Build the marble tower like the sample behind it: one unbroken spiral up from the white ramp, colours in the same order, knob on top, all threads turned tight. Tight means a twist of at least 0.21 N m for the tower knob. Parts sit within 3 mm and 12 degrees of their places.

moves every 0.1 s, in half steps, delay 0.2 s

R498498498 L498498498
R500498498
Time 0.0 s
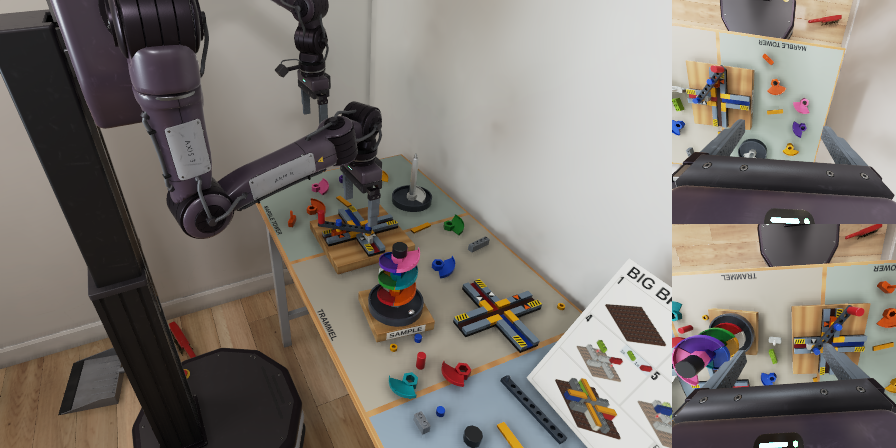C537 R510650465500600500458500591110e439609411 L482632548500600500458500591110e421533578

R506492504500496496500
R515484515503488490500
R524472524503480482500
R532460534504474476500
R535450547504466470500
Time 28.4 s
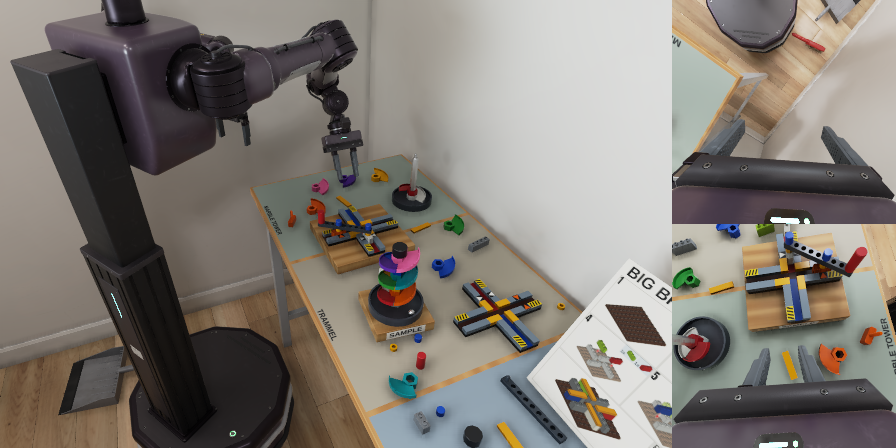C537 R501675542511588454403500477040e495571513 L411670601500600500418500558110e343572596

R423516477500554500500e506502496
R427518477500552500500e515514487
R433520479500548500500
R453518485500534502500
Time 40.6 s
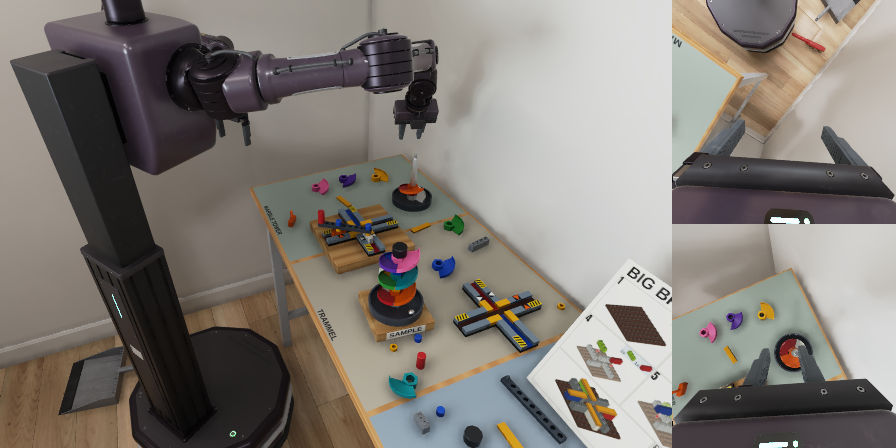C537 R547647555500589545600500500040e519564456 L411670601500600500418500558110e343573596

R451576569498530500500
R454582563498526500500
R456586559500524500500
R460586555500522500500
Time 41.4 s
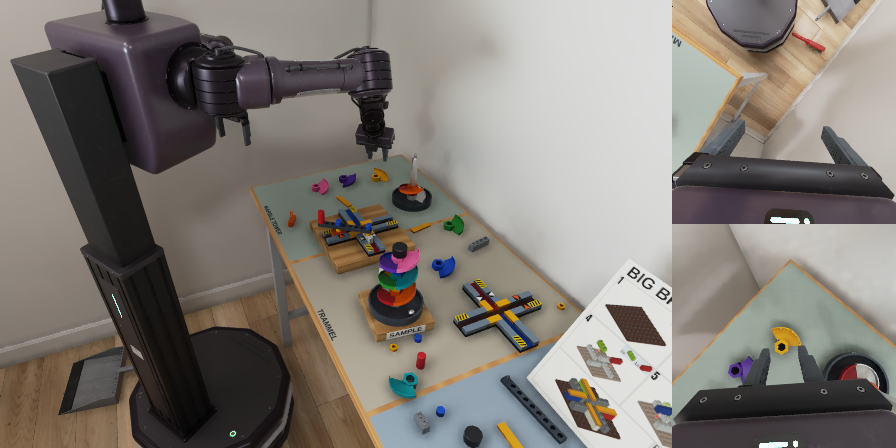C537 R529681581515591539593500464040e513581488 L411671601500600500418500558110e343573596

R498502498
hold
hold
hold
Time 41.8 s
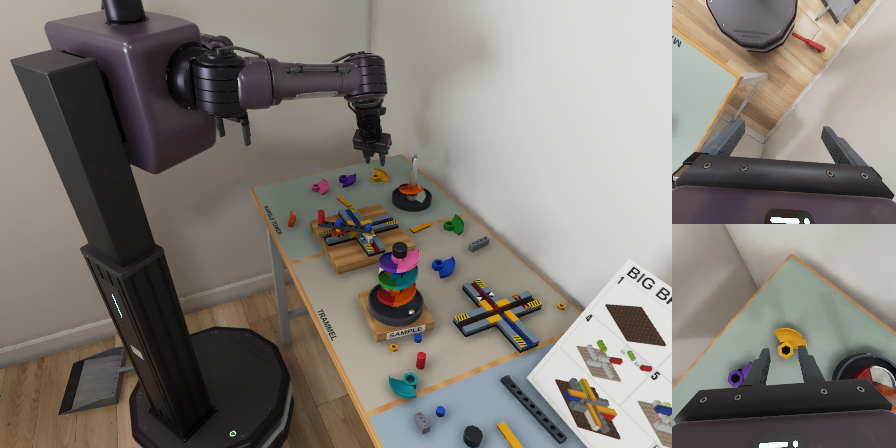C537 R528684582516591539593500462040e512583489 L411671601500600500418500558110e343573596

hold
R500498496
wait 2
R500498498
hold
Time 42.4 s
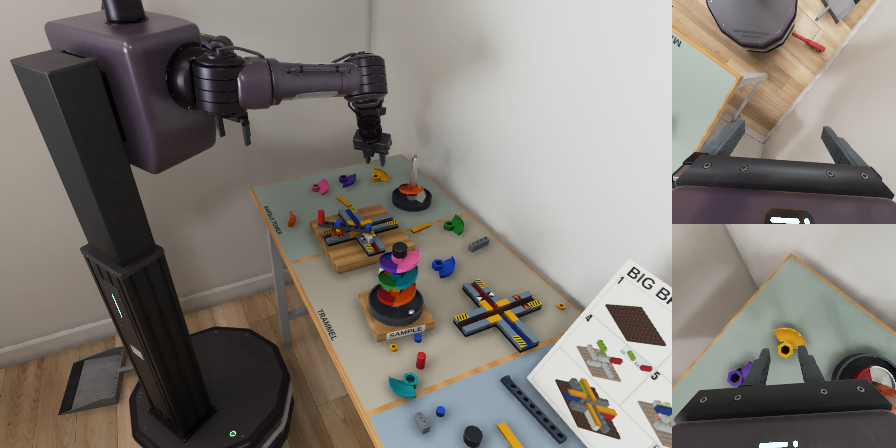C537 R529684582516591539593500462040e512583489 L411671601500600500418500558110e343573596

hold
R498508498
R498520498
R500536498
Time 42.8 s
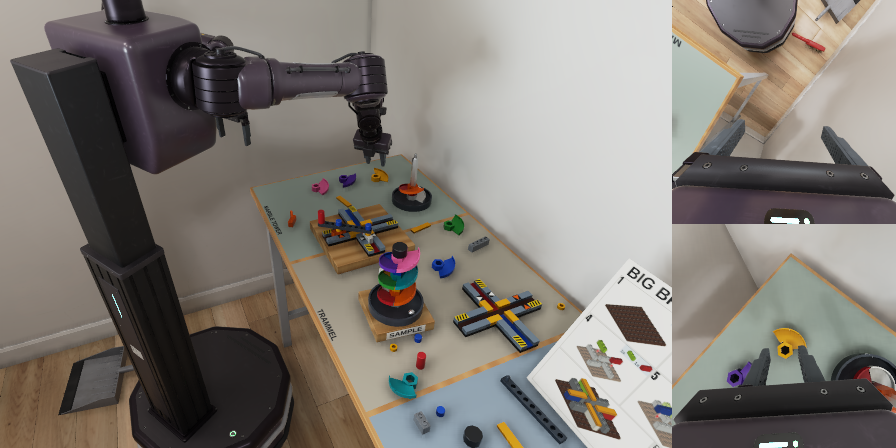C537 R529684582516591539593500462040e512583489 L411671601500600500418500558110e343573596

R502548498
R500546498
R500536498
R498526498
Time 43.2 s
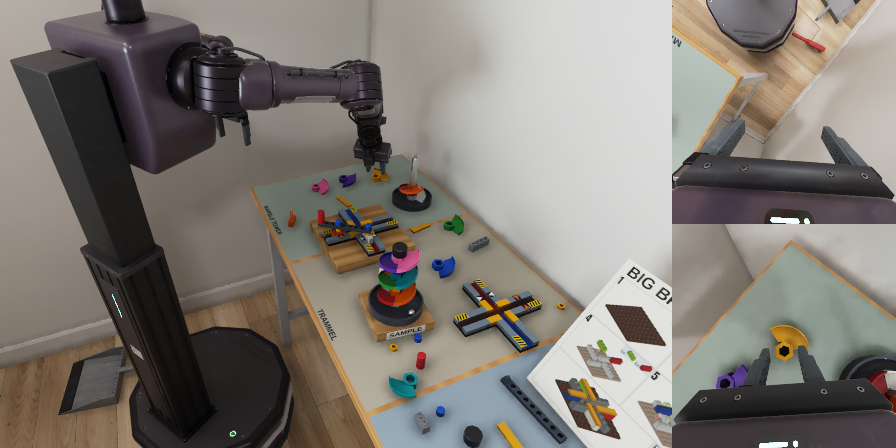C537 R529694582516591539593500462040e509589492 L411671601500600500418500558110e343573596

R498520496
hold
R498500498
hold
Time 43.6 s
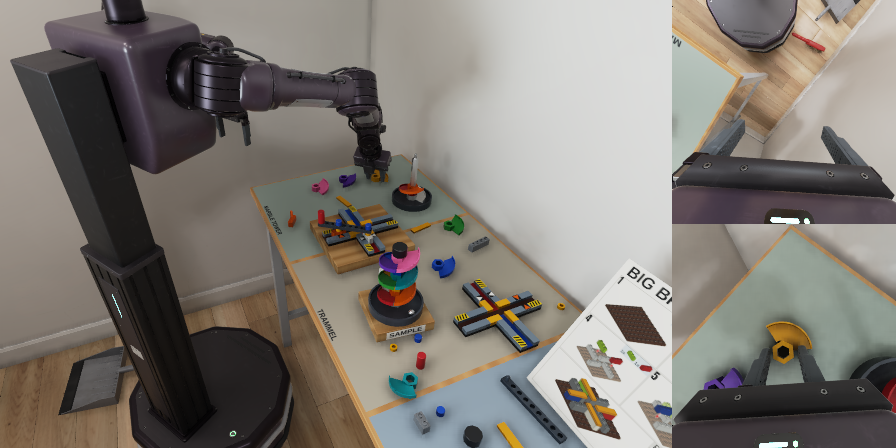C537 R529699582516591539593500462040e508592493 L411671601500600500418500558110e343573596

R498498498500500500484
hold
hold
hold
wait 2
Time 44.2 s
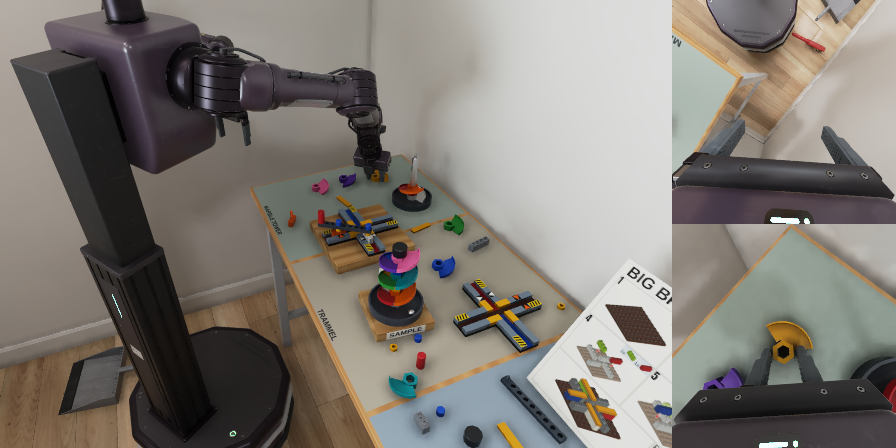C537 R529699582516591539593500462028e508592493 L411671601500600500418500558110e343573596

hold
R498498498500500498495
hold
R500498498500500500500
hold
R498498498
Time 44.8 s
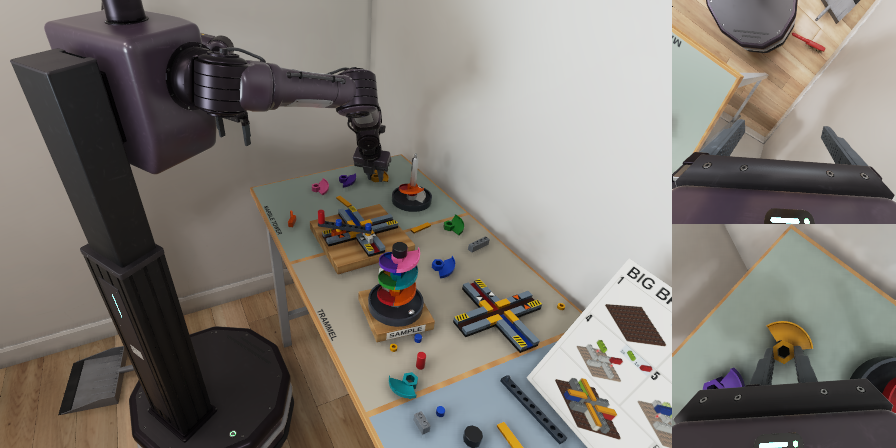C537 R529699582517591539593499462028e508592493 L411671601500600500418500558110e343573596

R498490498
R498476498
R500450498500500502500
R500422496e517452489
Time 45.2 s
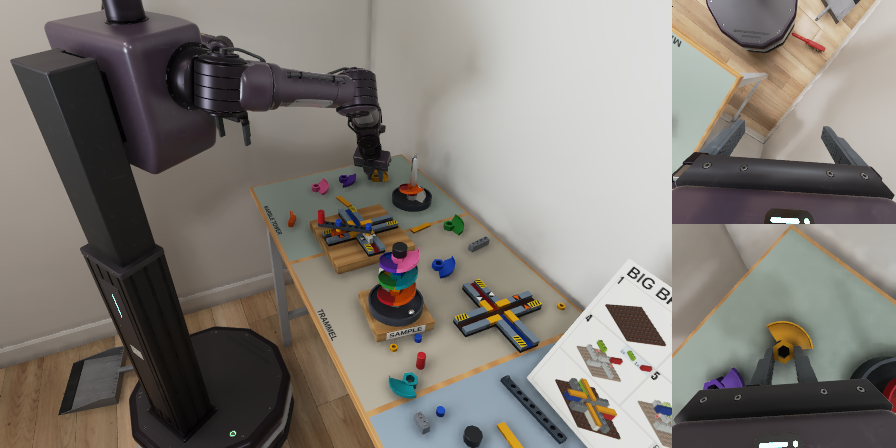C537 R529698582516591539593499462028e509591493 L411671601500600500418500558110e343573596

R505400492500502500500e519438479
R509390483500506500500
R520392471500510500500
R531402458500514500500
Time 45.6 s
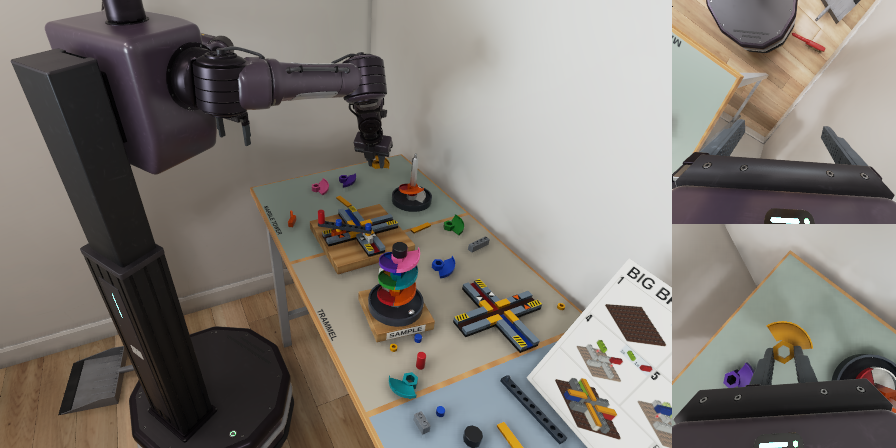C537 R530679581517590539592500461028e514578486 L411670601500600500418500558110e343572596

R542412449500520502500
R548426437498524502500
R553440430498526500500
R557454426500528500500
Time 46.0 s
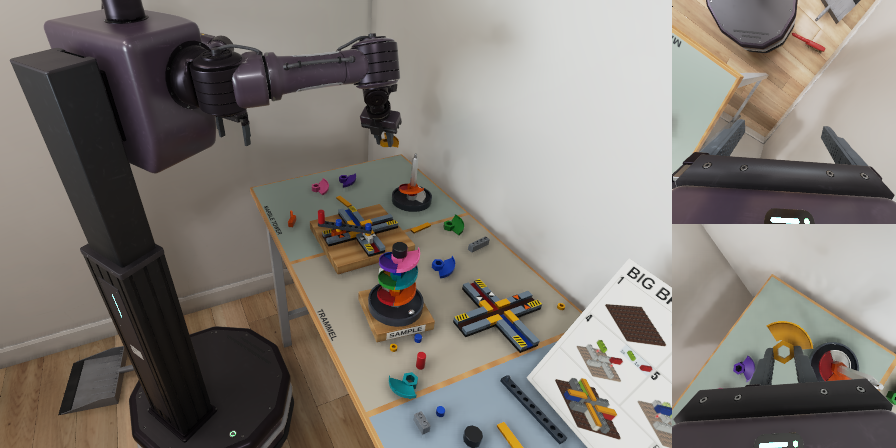C537 R537659572521591537586501450028e518569474 L411671601500600500418500558110e343572596

R557474426500528500500
R555496430500528500500e503494462
R542512447500522500500e501500480
R522522469
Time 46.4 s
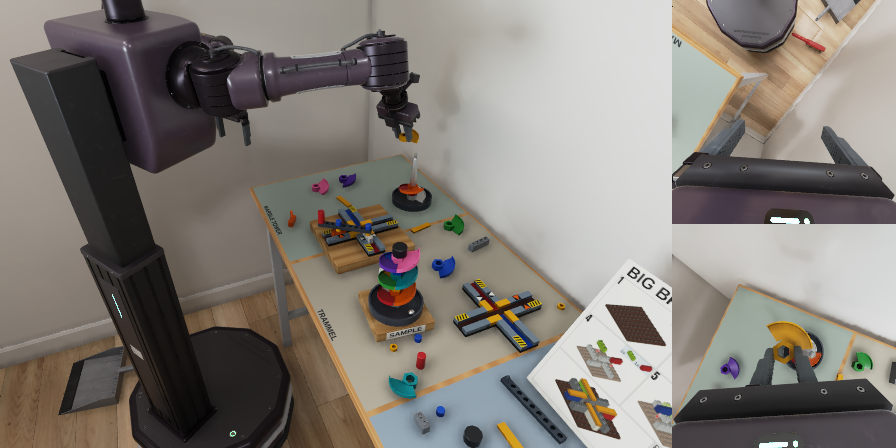C537 R550651556528591532574501433028e520567461 L411670601500600500418500558110e343573596

R507520486498504498500
R500510496
hold
hold
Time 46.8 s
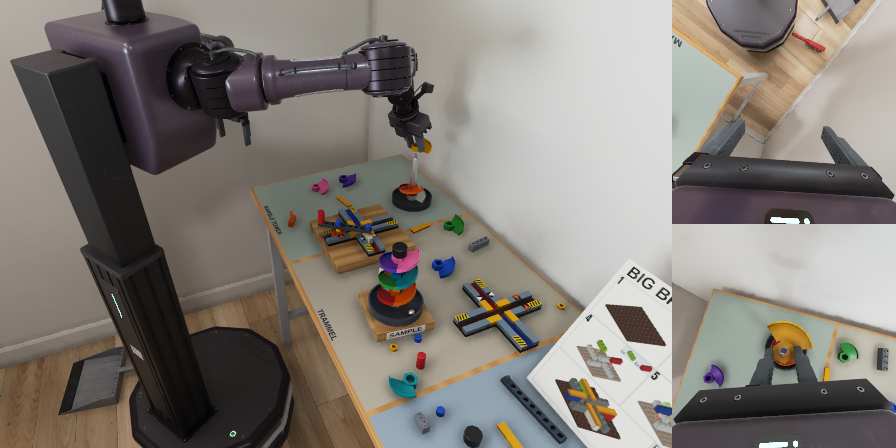C537 R555655550531591529568500427028e520568460 L411670601500600500418500558110e343573596

hold
hold
R496506500
R494516502
R494522500502500500500
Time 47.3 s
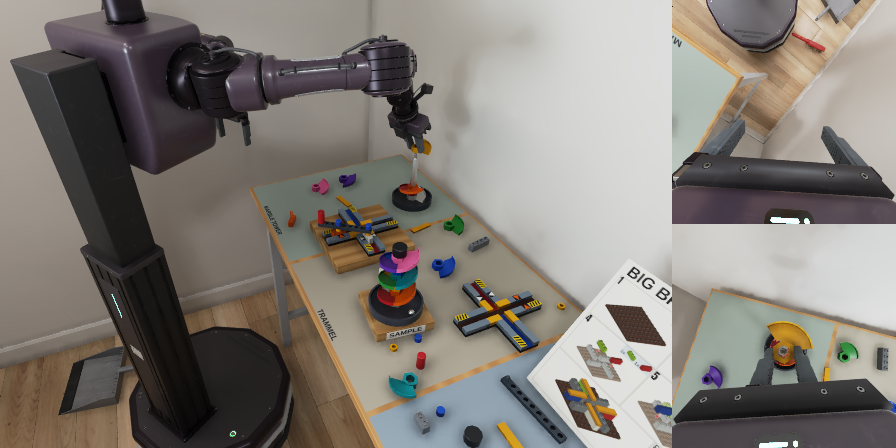C537 R555655550531591529568500427028e520568460 L411670601500600500418500558110e343573596

R498524500
R498528498
R498532500
R498542498
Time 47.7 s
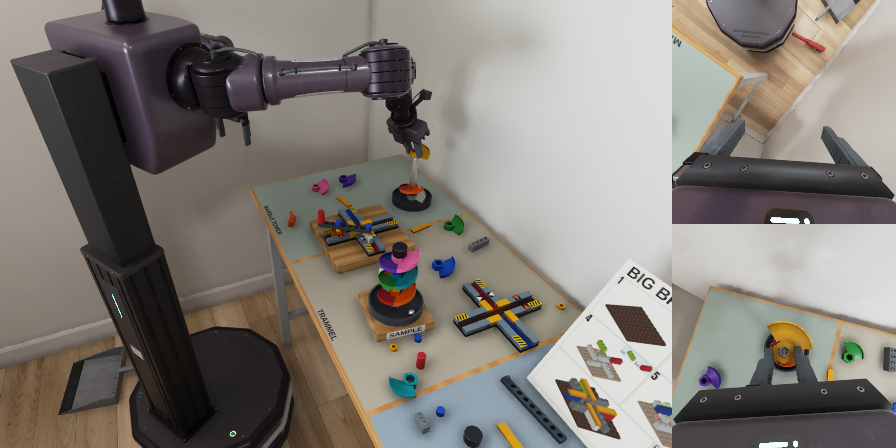C537 R554661550530591529568501427028e520571461 L411671601500600500418500558110e343573596

R498552500
R496558500
R496556498
R498550498
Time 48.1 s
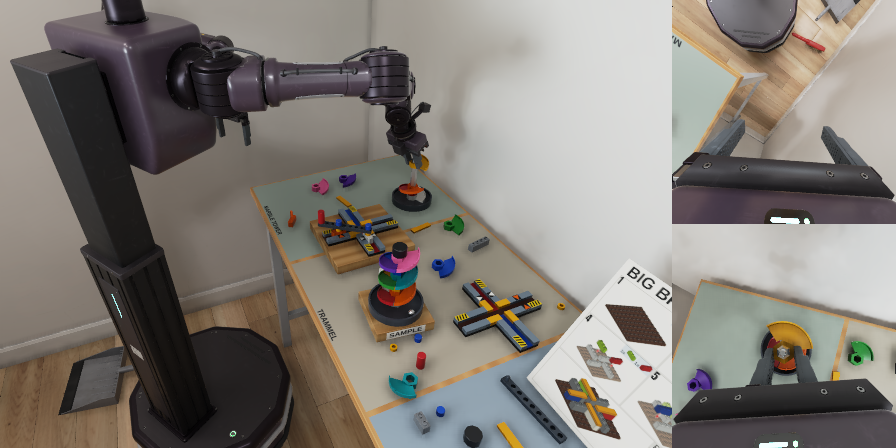C537 R555672550530591529568500427028e520575464 L411671601500600500418500558110e343573596

R498540500
R498528498
R498516498500500500513
R496506498
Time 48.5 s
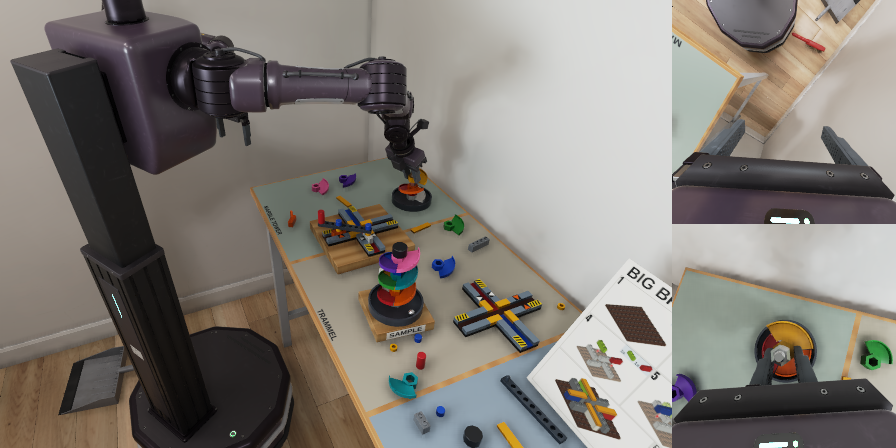C537 R554682550530591529568501427028e519580467 L411671601500600500418500558110e343573596

R496500500
hold
hold
hold
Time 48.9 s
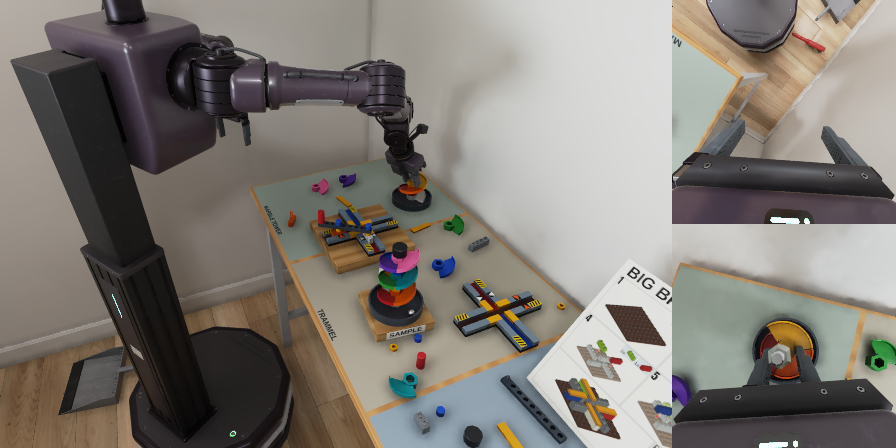C537 R554684550530591529569501427041e519580467 L411670601500600500418500558110e343573596

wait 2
R492482493
R487462487498500498500
R481432481e506464474
R478406476500504500500
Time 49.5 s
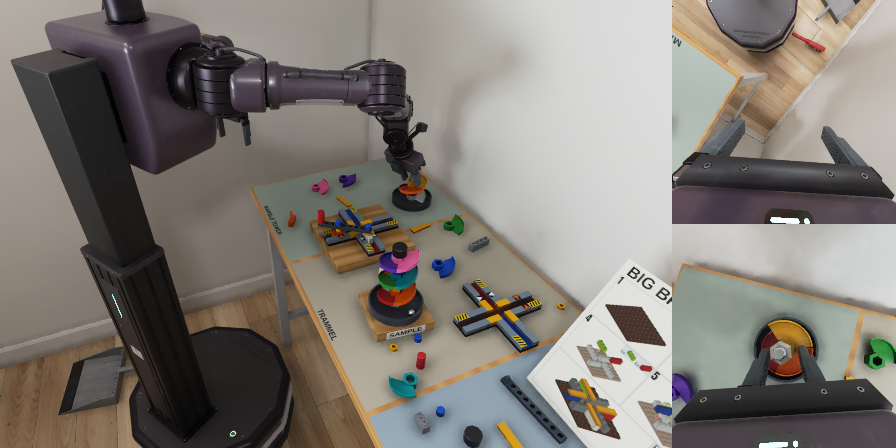C537 R553680549531591529568500427041e520579465 L411671601500600500418500558110e343573596

R484390477500512502500
R489384479498522502500
R498396478496538504500
R504414474496552506500
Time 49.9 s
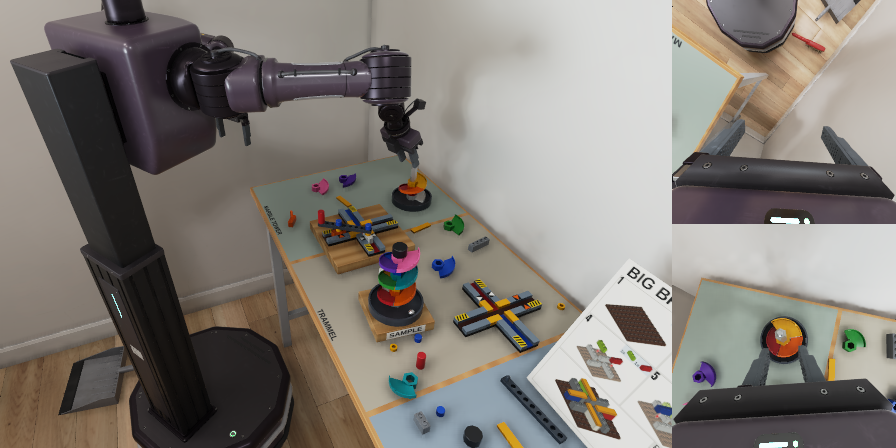C537 R550658545533591526562500421041e520570456 L411670601500600500418500558110e343573596

R508436472495562508500e496470536
R510456471497570510500e495470550
R514474471497574510500e490462559
R516488471499576510500e486458561
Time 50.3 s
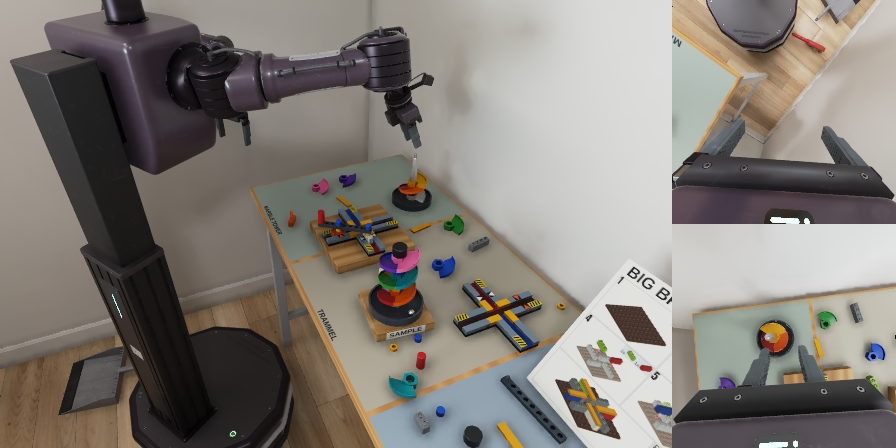C537 R552643539535593508521501402041e519563461 L411670601500600500418500558110e343573596

R518498473501576510500e486472557
R518506473501574510500e486486555
R520514473503574508500e487492549
R520518475506574506500e491508543
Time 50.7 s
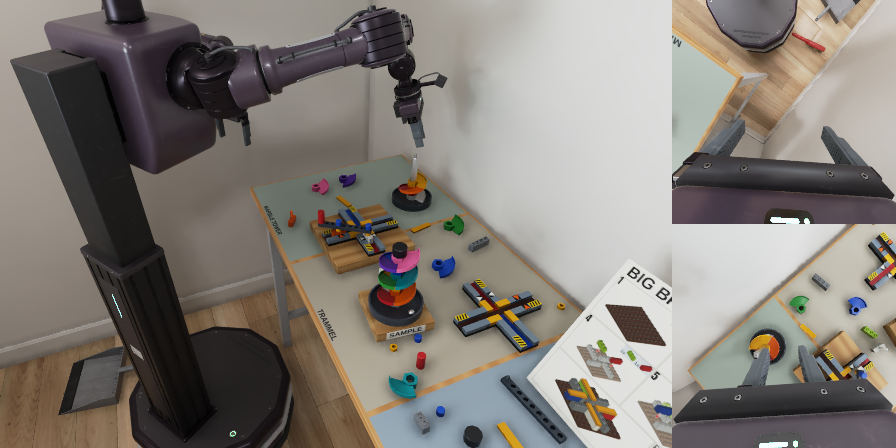C537 R556643533527596490464500407041e517556472 L411671601500600500418500558110e343573596

R520524475506574506500
R520530475506572506500
R520532475508572505500
R520534475510572505500
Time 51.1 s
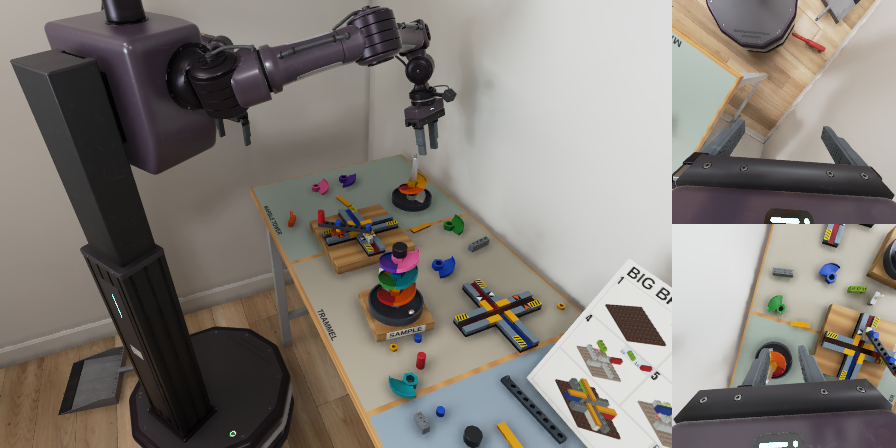C537 R561648528513598482420500441041e516560479 L411671601500600500418500558110e343573596

R520536475510570503500
R520538477508570501500
R518540477510570501500
R517544479510570499500e497534510
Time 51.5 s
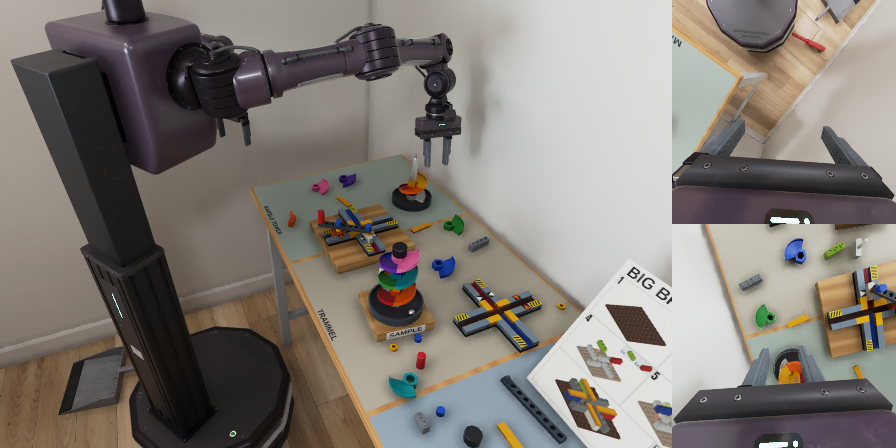C537 R566657523502599485400500492041e516569481 L411670601500600500418500558110e343573596

R520546477508568497500e497532510
R519546479508568497500e495538508
R517548479508568497500e496542504
R517550479508566495500e498542500
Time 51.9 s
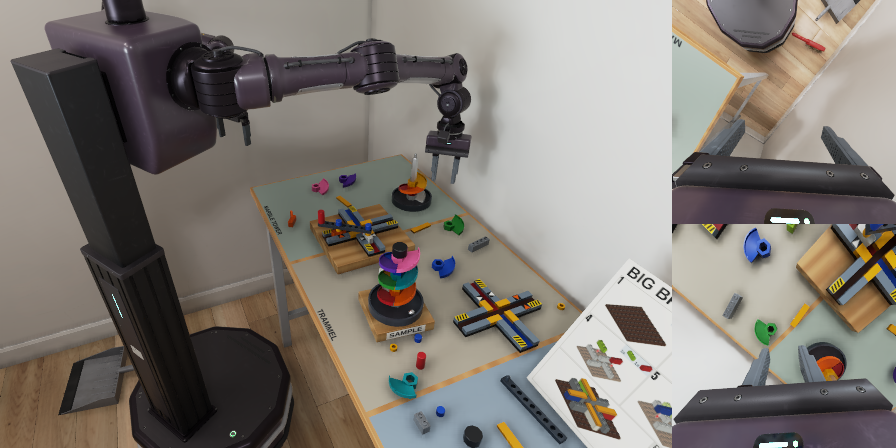C537 R571667519497600493410500544041e516576480 L411671601500600500418500558110e343573596

R517550479509564493500
R515550479506558494500
R509540485504542496500
R502526494502526496500
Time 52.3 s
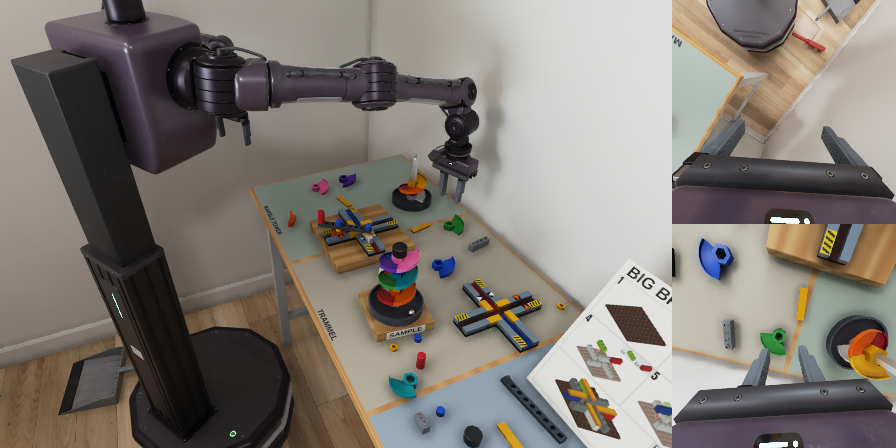C537 R576679515499600499441500581041e516585479 L411670601500600500418500558110e343573596

R498510496
hold
hold
hold
